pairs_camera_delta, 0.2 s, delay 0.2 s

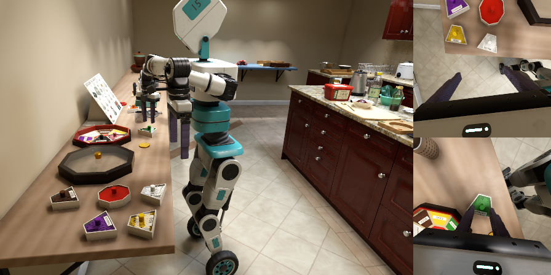R -336 -100 1558, -4 93 37, 91 19 -37, 44. L -93 30 902, -4 93 37, -35 -36 86, 128. Base. Camera 587, 4 -93 -37

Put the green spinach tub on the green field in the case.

R: position x=-1 y=+8 z=+3 rotation rx=-0.1 ry=+0.0 rz=+0.1 | L: position x=+0 y=+0 z=+0 | base forward=+0 left=+0 turn_left=+0.0
